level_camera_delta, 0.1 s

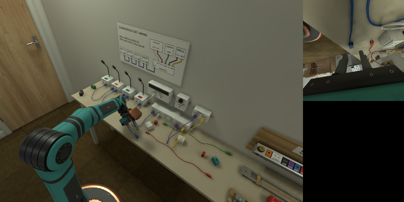R -72 825 635, 53 68 -50, 70 -1 72, 35. Base. Camera 880, 3 65 76, 100 -5 0

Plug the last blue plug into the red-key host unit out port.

R503504496500501500500 B500500500
